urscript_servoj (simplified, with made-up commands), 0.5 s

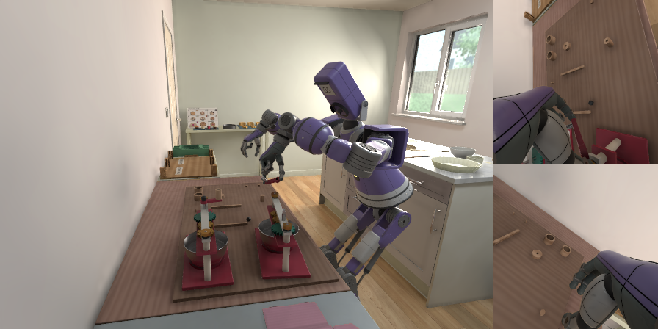R joints 100 56 -51 116 61 -92 49, 531 -222 193, 0 1 -100, 100 0 0, 38, tips 15 20 124, 24 73 125, 6 73 126, -10 40 66. L joints 119 50 -71 106 73 -95 -9, 536 232 206, 9 56 -83, -61 68 39, 44, tips 15 -6 124, 15 -85 125, 6 -45 63, -10 -44 55. Torso joints 405. Base. Camera 800 1172 542, -17 -95 -28, -99 17 0
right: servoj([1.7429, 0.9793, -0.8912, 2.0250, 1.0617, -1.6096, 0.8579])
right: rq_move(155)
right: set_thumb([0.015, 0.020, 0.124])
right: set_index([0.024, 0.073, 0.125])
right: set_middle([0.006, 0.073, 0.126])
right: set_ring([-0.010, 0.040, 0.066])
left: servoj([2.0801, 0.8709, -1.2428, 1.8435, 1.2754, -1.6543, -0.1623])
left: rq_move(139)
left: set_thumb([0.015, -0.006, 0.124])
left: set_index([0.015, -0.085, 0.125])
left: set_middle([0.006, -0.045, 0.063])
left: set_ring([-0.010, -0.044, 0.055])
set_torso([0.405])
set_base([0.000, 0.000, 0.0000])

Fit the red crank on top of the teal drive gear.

right: servoj([1.7406, 0.9794, -0.8928, 2.0250, 1.0597, -1.6081, 0.8582])
right: rq_move(154)
right: set_thumb([0.015, 0.021, 0.125])
right: set_ring([-0.010, 0.041, 0.065])
left: servoj([2.0913, 1.0171, -1.3178, 1.9163, 0.9490, -1.6200, -0.0734])
left: rq_move(179)
left: set_thumb([0.016, -0.021, 0.124])
left: set_index([0.016, -0.072, 0.125])
set_base([0.000, 0.000, 0.0001])
